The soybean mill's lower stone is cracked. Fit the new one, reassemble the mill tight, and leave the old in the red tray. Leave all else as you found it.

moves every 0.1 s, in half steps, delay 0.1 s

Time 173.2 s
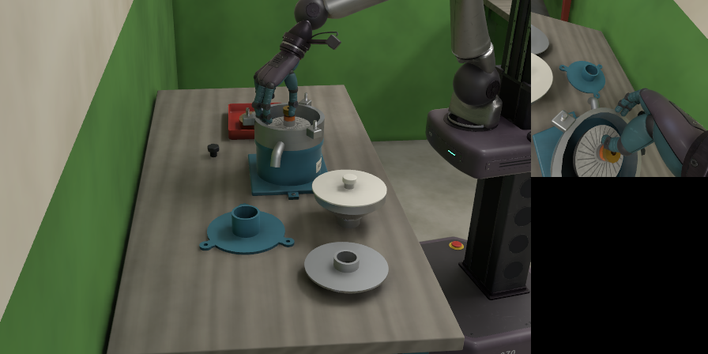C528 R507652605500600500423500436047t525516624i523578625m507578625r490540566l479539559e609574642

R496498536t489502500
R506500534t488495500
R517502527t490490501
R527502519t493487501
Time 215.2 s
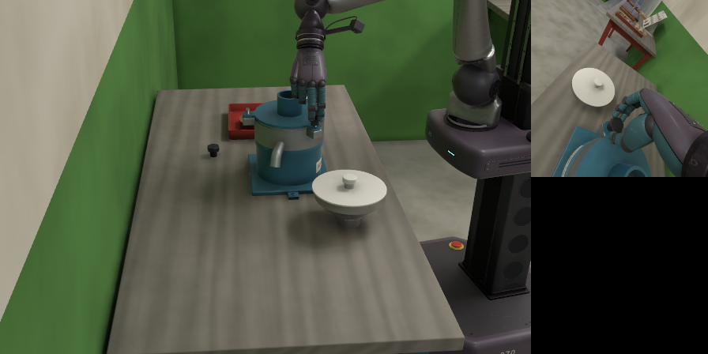C528 R528647593500600500486500401023t514525624i524563625m506563625r490543556l478542551e611575636

R504500502500602500500
R504500502500572502500
R504500500498538502500
hold
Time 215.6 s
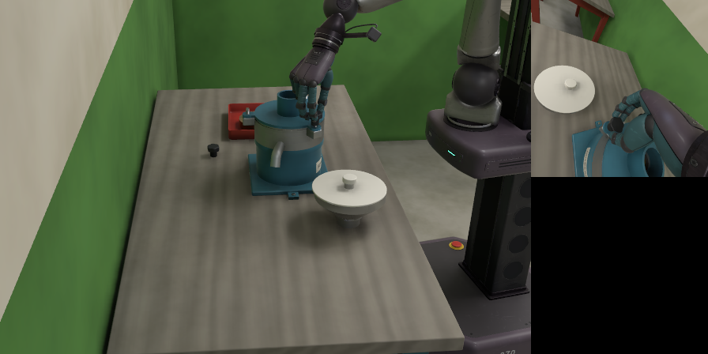C528 R528647593500600500438500422023t513525624i524563625m506564626r490543556l478542551e624571640

R504500500500504500500t506522494
hold
hold
hold
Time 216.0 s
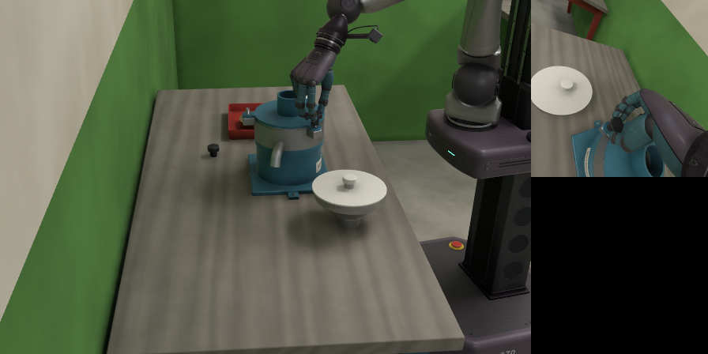C528 R528647594500600500435500424023t514525624i524563625m506564625r490543556l478542551e625571640

R495500480t503511498i499495499m500494498
R484500461t499500500i500499500m500499500
R482500451t500499500i500503500m500503500
R484502453t502502499i501507500m500507500
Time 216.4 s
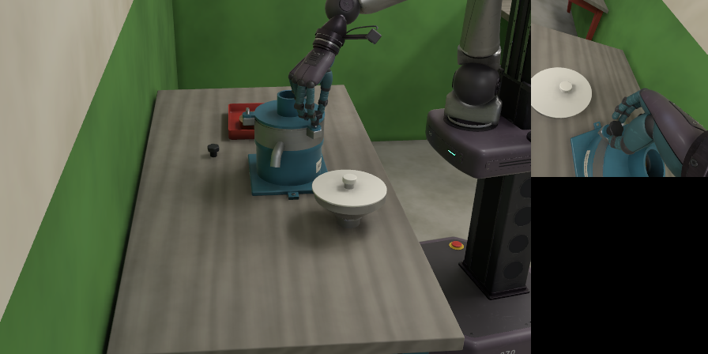C528 R527647591500600500435500424032t511514625i524561625m506562625r490543556l478542551e624571639

R482502465t504505499i500513500m500514500r500499502l500499501
R477502475t505511499i500513500m500513500r500498506l501498505
R471502487t503516499r500499504l501499504
R468502503t497518499i499504500l501498504
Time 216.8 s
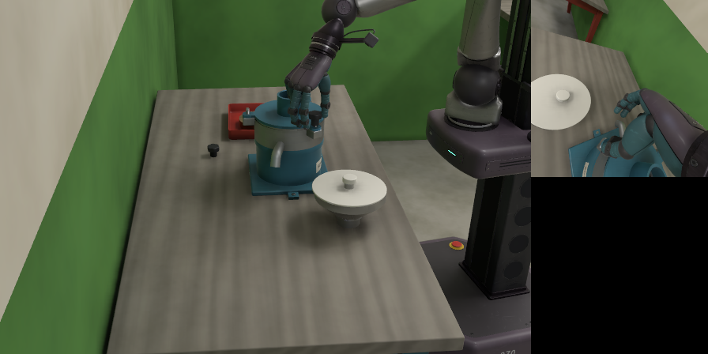C528 R525647585501600500435501424057t521504624i524576625m506577625r490541560l478540554e621573634

R471500517t492516499r501498503l500499504
R475500529t489511499r501498504
R488500535t487503500l500501503
R500502534t489496501r500500502l501500502
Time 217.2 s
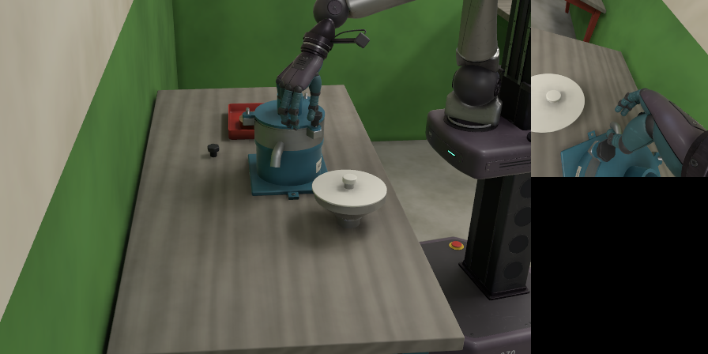C528 R520647586500600500435500424036t519527622i523578625m506578625r491539564l478539558e618574632

R515502527t492491502r499501502e512494509
R523500521t496488502
R528500509t500487501
R530498499t504489501
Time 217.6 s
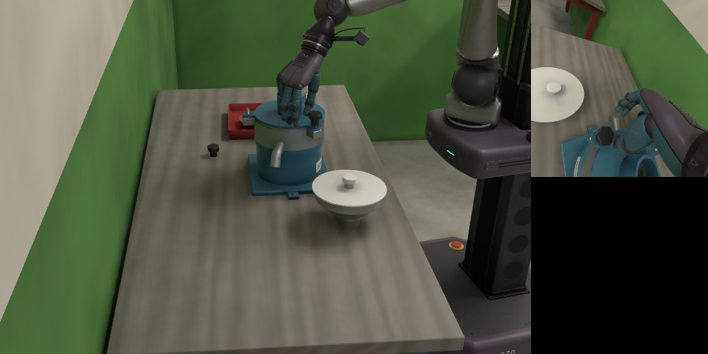C528 R521647591500600500435500424042t507521623i523578625m506578625r490540566l479539560e619573634

R527500487t507490501
R523498479t511494501
R513500471t512498501
R503500470t513504501
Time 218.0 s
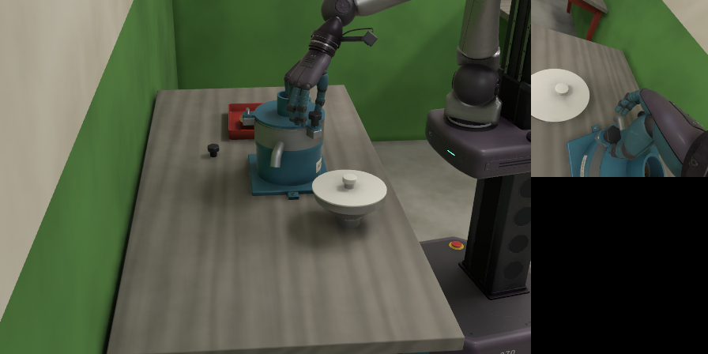C528 R525647589500600500435500424058t509505623i523578625m506578625r490540566l479539560e622572636

R489500472t510509501
R479500481t506512501
R474498493t501514500
R472498505t496515500
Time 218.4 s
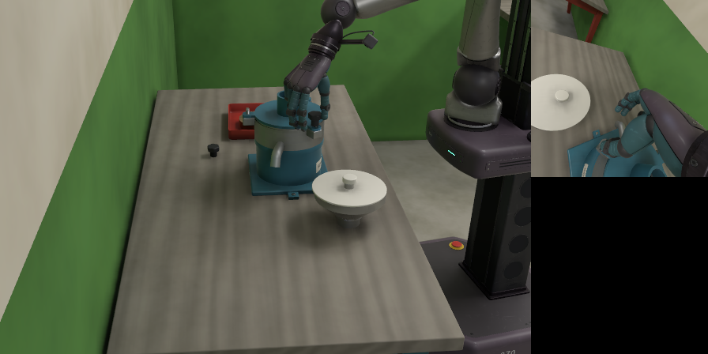C528 R524647585500600500435501424058t524506625i523578625m506578625r490540566l479539560e621573633

R473498517t494513500
R477500527t492508500
R487500533t490501500
R500500534t487495500
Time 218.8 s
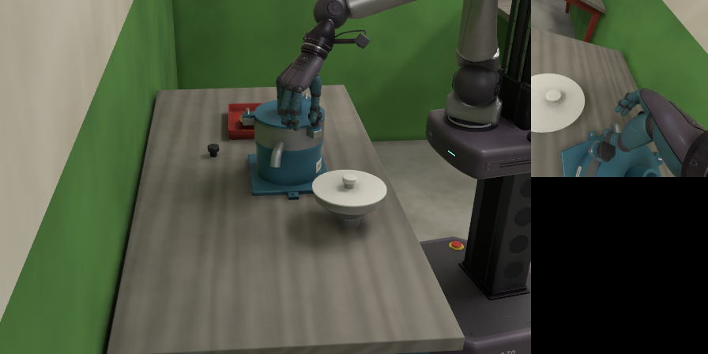C528 R520647586500600500435500424037t526526623i523578625m506578625r490540566l479539560e618574632

R513502531t485490501
R523502525t488484501
R531502513t493480502
R532502501t500480501
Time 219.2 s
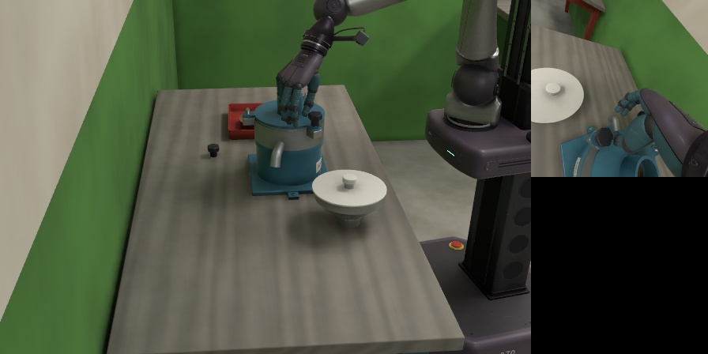C528 R521647591500600500435500424039t507524623i523578625m506578625r490540566l479539560e619573634

R528500489t504486501
R521500479t507491501
R511500473t508498501
R499500474t508503501
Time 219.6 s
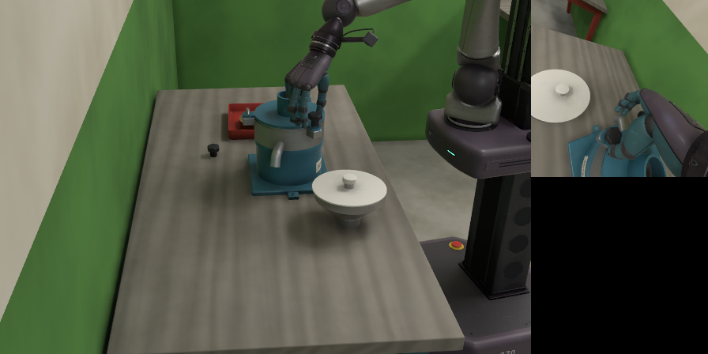C528 R526647589500600500435500424060t508503624i523578625m506578625r490540566l479539560e622572637

R487498479t507508500
R479498483t506512500
R474498493t502516500
R470498505t497517500e481510479
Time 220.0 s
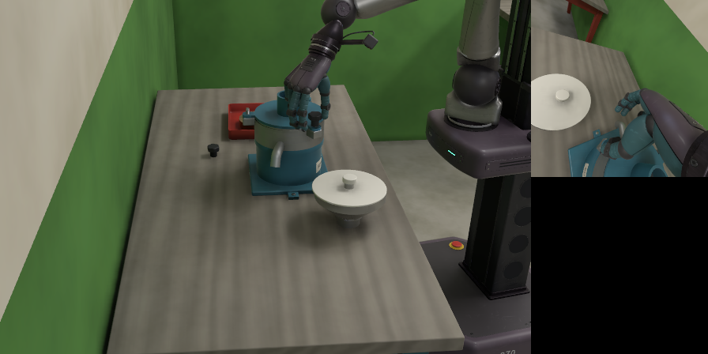C528 R524648585500600500435500424061t522502624i523578625m506578625r490540566l479539560e621573634

R471498517t493516500
R475498529t491512500
R486500535t489505500
R500500536t486497500
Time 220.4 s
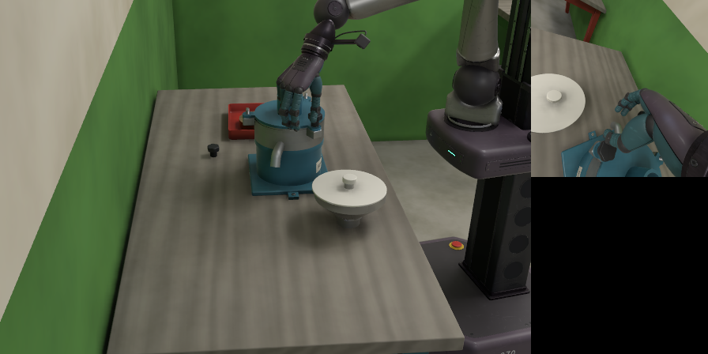C528 R520647586500600500435500424038t524526623i523578625m506578625r490540566l479539560e619574631

R513502531t486491501
R523502525t489486501
R529502513t495482502
R530500501t501482501
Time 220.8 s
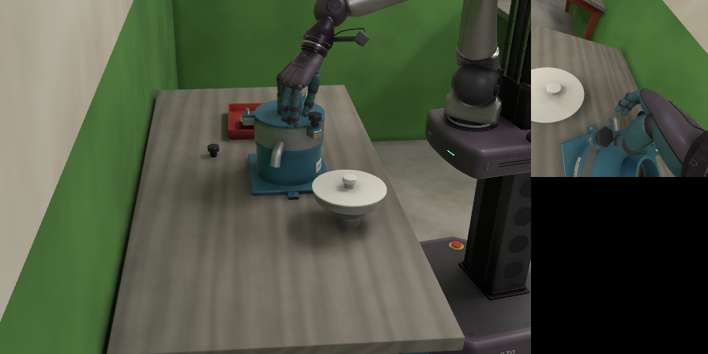C528 R521647591500600500435500424039t506524623i523578625m506578625r490540566l479539560e619573634

R522500497t505486501
Rt509491501
Rt510497501
Rt509501501
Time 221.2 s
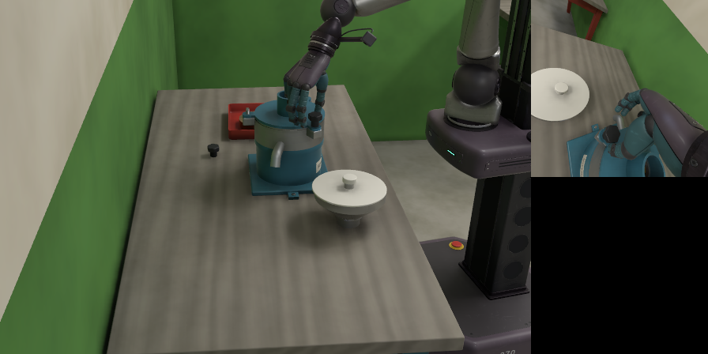C528 R525648590500600500435500424057t510506624i523578625m506578625r490540566l479539560e622572636

Rt507504501
Rt505506501
Rt504508500
Rt503509500
Rt503510500
Rt502511500
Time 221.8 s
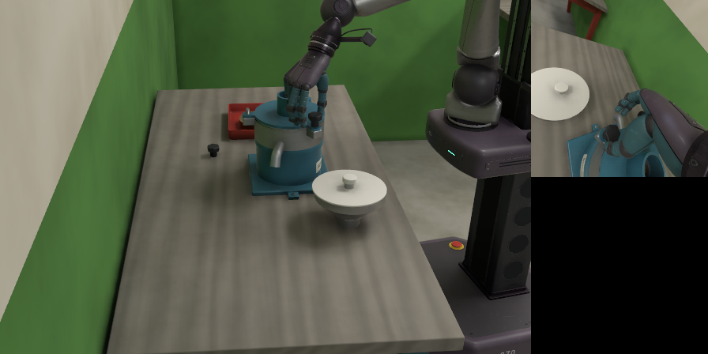C528 R525648591500600500435500424056t516507624i523578625m506578625r490540566l479539560e622572636

Rt502513500
Rt502514500
Rt502515499
Rt502515499
Rt502516499
Rt502517499
R500498496
R503498488t502518498
R507498480t502519498
R505498472t503520498
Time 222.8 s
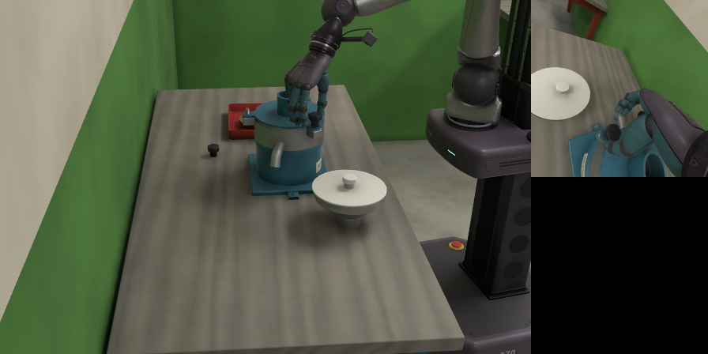C528 R525648590500600501435501424054t514509624i523578625m506578625r490540566l479539560e622572636

R497498468t504521498
R485498471t502523497
R475500481
R472498495t495511498
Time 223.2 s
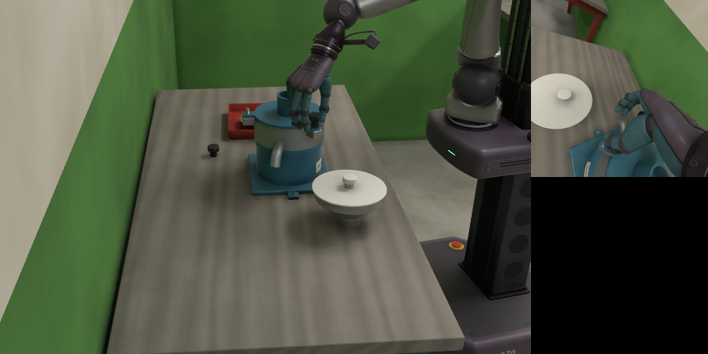C528 R525648585500600500435500424038t521525623i523578625m506578625r490540566l479539560e622573634

R474498505t496497501
R479498515t498488502
R483498521t499487502
R491500526t498488501
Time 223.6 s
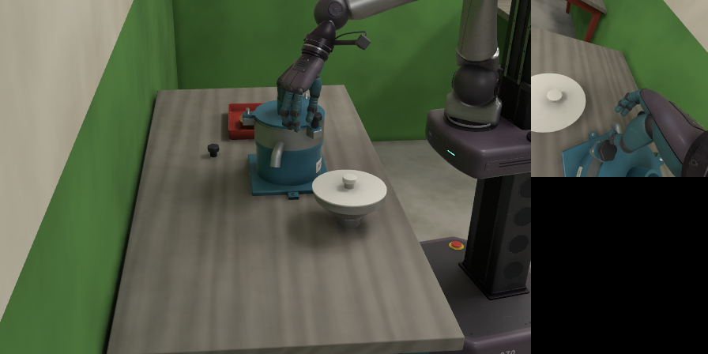C528 R521648585500600500435500424037t517526623i523578625m506578625r490540566l479539560e618574632

R499500532t496486501
R513502531t496484501
R523502527t498482501
R531502515t501480502
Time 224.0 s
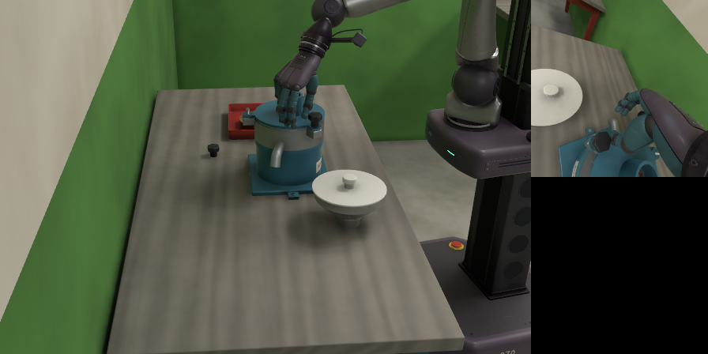C528 R520647590500600500435500424038t511525623i523578625m506578625r490540566l479539560e618574633

R532502503t505482501
R530500491t507489501
R523500483t507497500
R513500477t505503500
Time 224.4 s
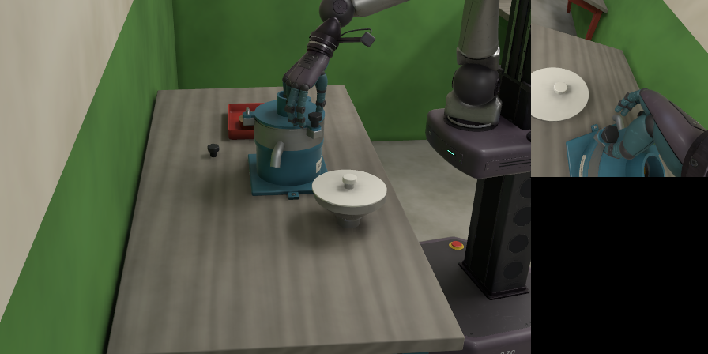C528 R525648590500600500435500424060t514503624i523578625m506578625r490540566l479539560e621572636

R503500476t503506500
R493498478t501509501
R485498483t500512501e489510474
R477498489t498515501
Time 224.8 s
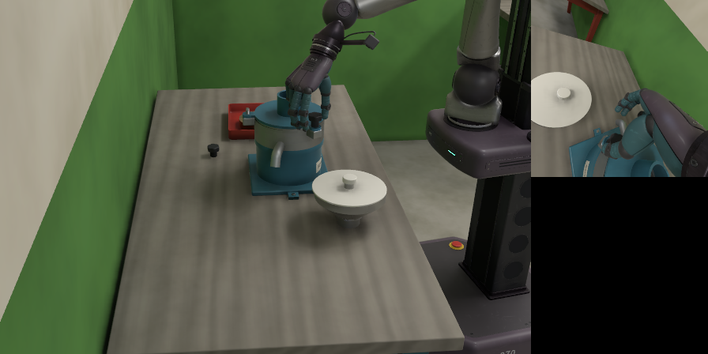C528 R525648586500600500435500424061t519502624i523578625m506578625r490540566l479539560e622573635

R472498499t496517500
R470498511t492517499
R473500525t490513499
R481500533t487506499
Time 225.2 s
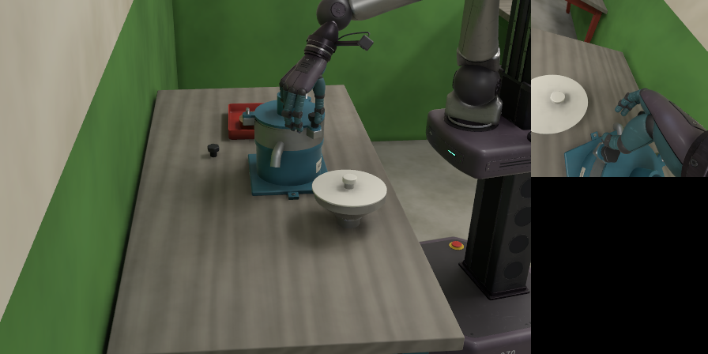C528 R522648584500600500435500424042t524521624i523578625m506578625r490540566l479539560e619574632

R492500534t488498500
R492500538t491493500
R490498541t495491500
R504498538t501492500
